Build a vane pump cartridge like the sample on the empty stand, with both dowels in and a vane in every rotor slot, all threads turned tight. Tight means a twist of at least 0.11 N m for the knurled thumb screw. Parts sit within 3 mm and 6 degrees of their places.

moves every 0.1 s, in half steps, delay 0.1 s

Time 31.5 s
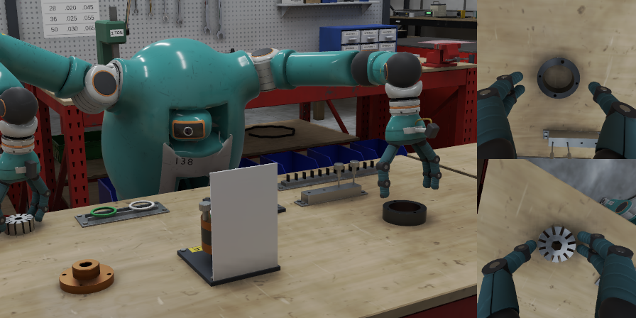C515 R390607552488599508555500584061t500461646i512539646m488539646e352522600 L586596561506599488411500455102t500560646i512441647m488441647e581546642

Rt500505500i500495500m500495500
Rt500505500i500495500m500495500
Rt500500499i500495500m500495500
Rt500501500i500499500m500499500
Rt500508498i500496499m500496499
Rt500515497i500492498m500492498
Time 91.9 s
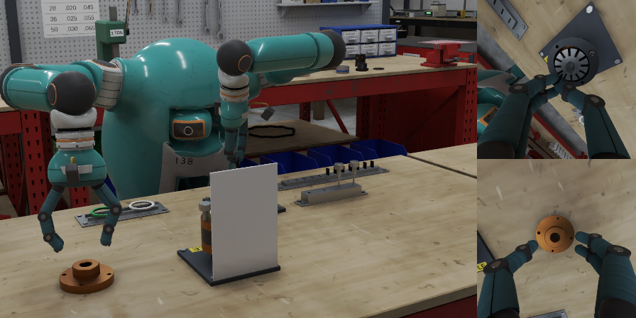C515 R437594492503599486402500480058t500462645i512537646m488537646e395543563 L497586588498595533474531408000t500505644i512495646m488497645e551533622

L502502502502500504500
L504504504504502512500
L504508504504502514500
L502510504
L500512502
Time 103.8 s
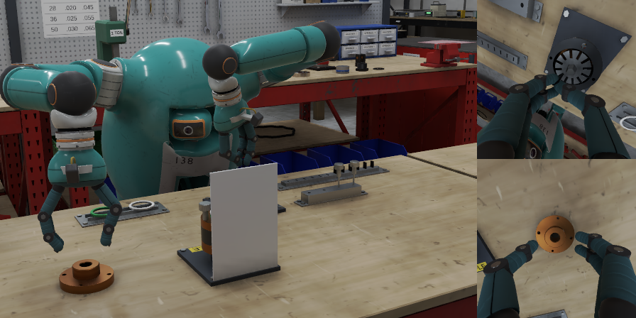C515 R437594492503599486402500480058t500462645i512537646m488537646e395543563 L501589590516594529433532433000t500505644i512495646m488497645e548528622

L500508500
L500508500
L500506500
L500504500
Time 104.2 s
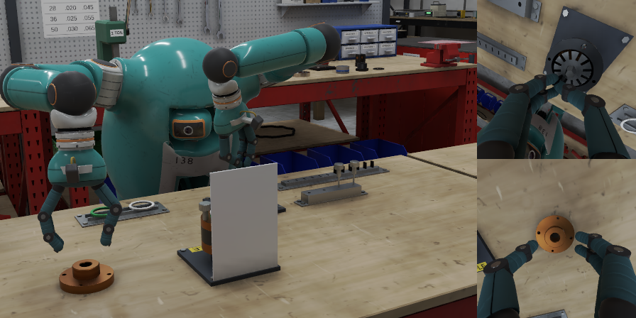C515 R437594492503599486402500480058t500462645i512537646m488537646e395543563 L501590590516594529433532433000t500505644i512495646m488497645e548529622

hold
hold
Lt500492497i500511495
Lt500496499i500505498m500503499
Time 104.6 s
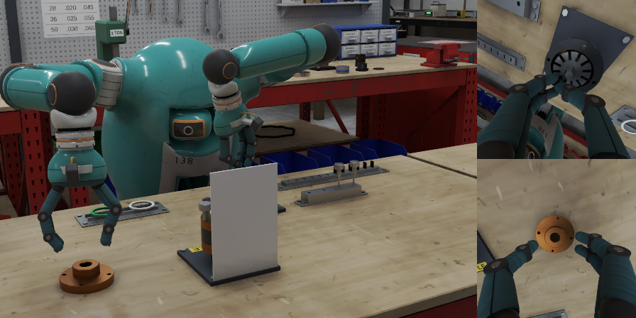C515 R437594492503599486402500480058t500462645i512537646m488537646e395543563 L501591590516594529433532433000t500505644i512495646m488497645e548529622

Lt500500499i500499500m500499500
Lt500501499i500498500m500498500
Lt500503500i500497500m500497500
Lt500503500i500497500m500497500
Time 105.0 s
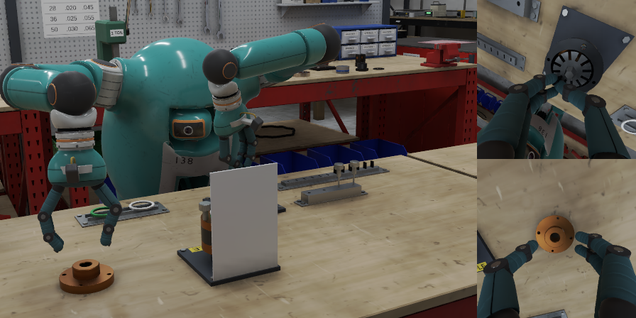C515 R437594492503599486402500480058t500462645i512537646m488537646e395543563 L501591590516594529433532433000t500506644i512493647m488496645e548529622

hold
Li500498500
Lt500502501m500497501
L502488502t500502501m500497501
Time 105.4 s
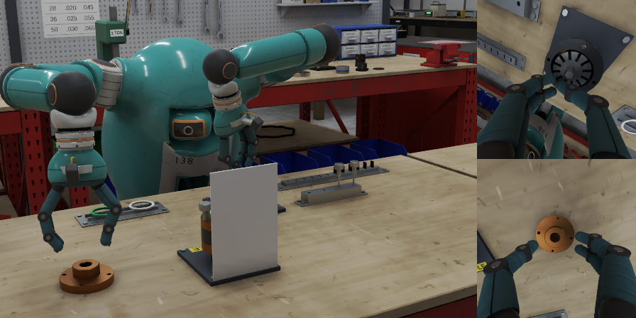C515 R437594492503599486402500480058t500462645i512537646m488537646e395543563 L501591590516594529433532433000t500509644i512490647m488493645e548529622

L508470508500498500500t500502501m500497501
L533470527498492502500m500498501
L567488552498484504500
L592508569500480504500t500501500
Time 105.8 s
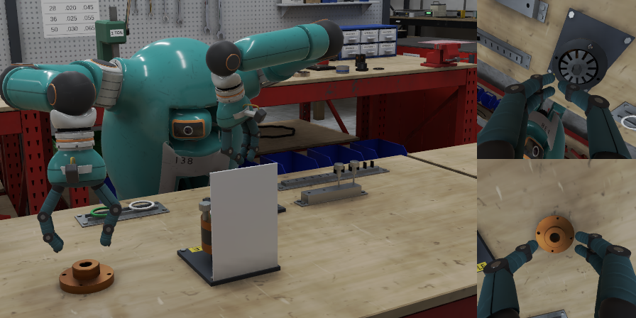C515 R437594492503599486402500480058t500462645i512537646m488537646e395543563 L505586594514595528436530430004t500511645i512490647m488490646e558526628

L598518575500478504500m500499500
L596522575500478504500e600504587
L596524577500478504500e593504599
L596526577500478504500e583508606
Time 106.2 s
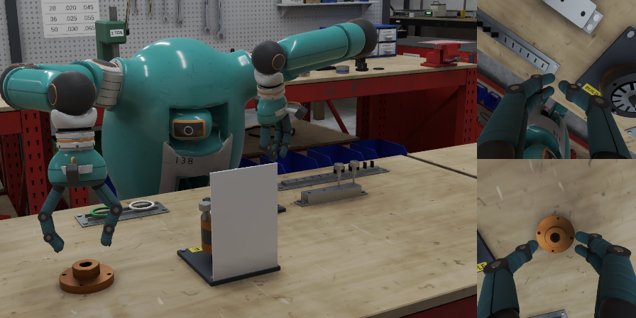C515 R437594492503599486402500480058t500462645i512537646m488537646e395543563 L526590610506595529447528420005t500512645i512489647m488489646e580527647

L596530575498480504500e575514614
L596530573498480504500e563512620
L594528573500478504500
L582526566500482502500
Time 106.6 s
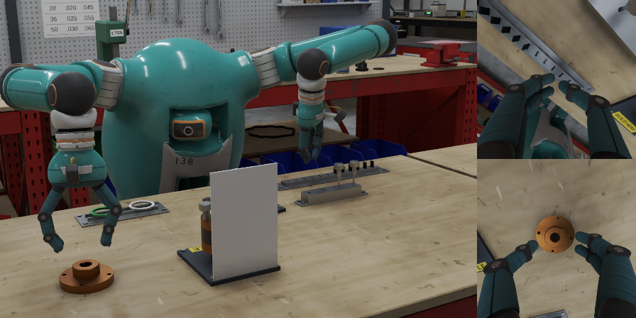C515 R437594492503599486402500480058t500462645i512537646m488537646e395543563 L547596626498596528459525412005t500512645i512489647m488489646e594530672

L563522552500486502500
L539512531500492502500
L516506512500496500500
hold
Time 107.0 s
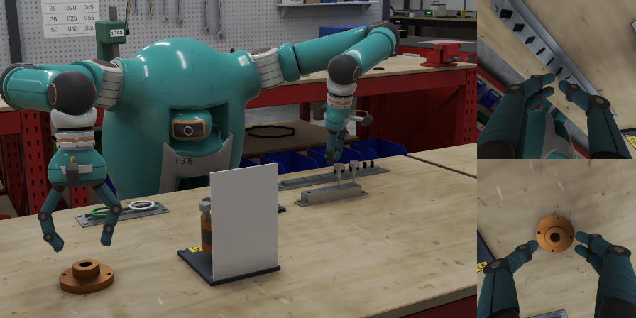C515 R437594492503599486402500480058t500462645i512537646m488537646e395543563 L558600636494596527467524409005t500512645i512489647m488489646e597532685

hold
hold
hold
hold
hold
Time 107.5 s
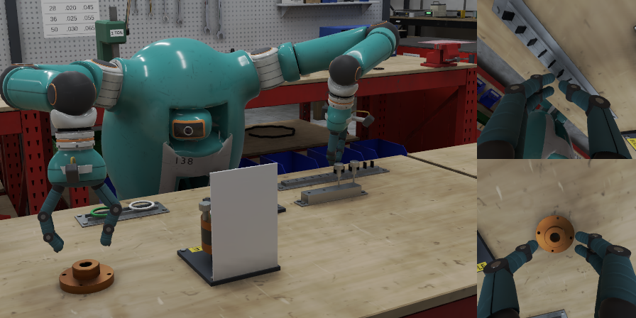C515 R437594492503599486402500480058t500462645i512537646m488537646e395543563 L558600636494596527468524409005t500512645i512489647m488489646e597532685

L500512500
L500524500
L500526500
L502522500
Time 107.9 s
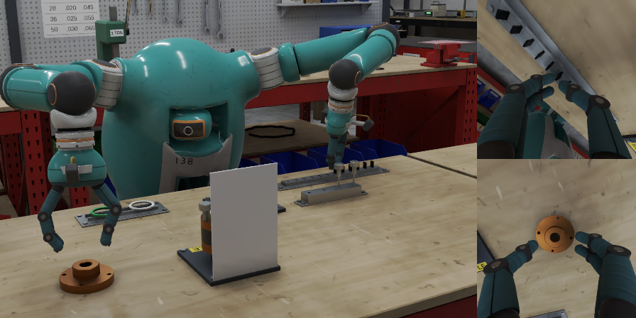C515 R437594492503599486402500480058t500462645i512537646m488537646e395543563 L558604636494596527467524409005t500512645i512489647m488489646e597533684

hold
L500504500
hold
Lt500496500i500505500m500505500
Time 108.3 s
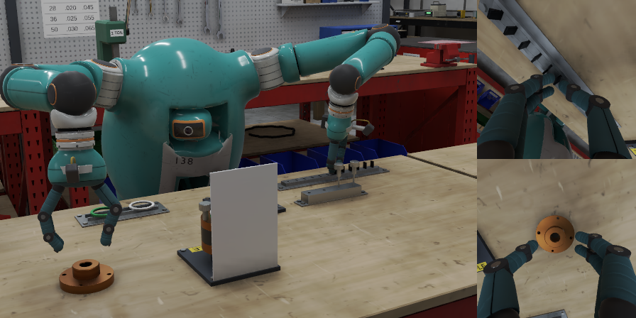C515 R437594492503599486402500480058t500462645i512537646m488537646e395543563 L558605635494596527468524409005t500512645i512489647m488489646e597534684

hold
Lt500496500i500505500m500505500
Lt500499500i500501500m500501500
Lt500495498i500505498m500504498
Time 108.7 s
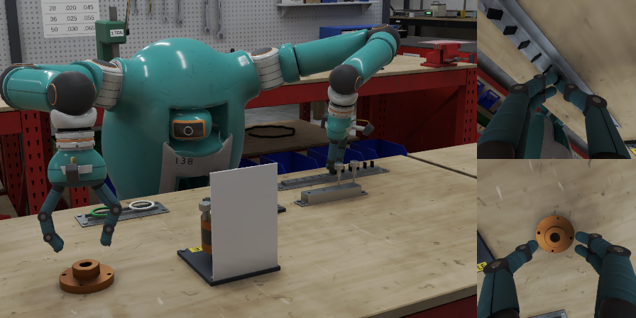C515 R437594492503599486402500480058t500462645i512537646m488537646e395543563 L558605636494596527467524409000t500508645i512494647m488494647e597534684

Lt500491496i500508496m500507497
Lt500488494i500510495m500508496
Lt500490495
Lt500490495i500510495m500506497
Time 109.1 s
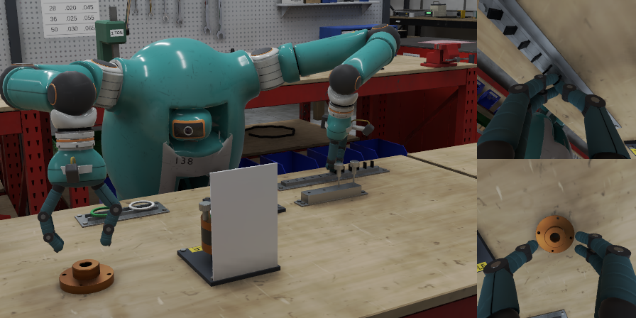C515 R437594492503599486402500480058t500462645i512537646m488537646e395543563 L558606636494596527467524409000t500505644i512495646m488498645e597534684

L500488500
L500470500i500510496
L488450490500506500500
L467434473500516498500e487474460
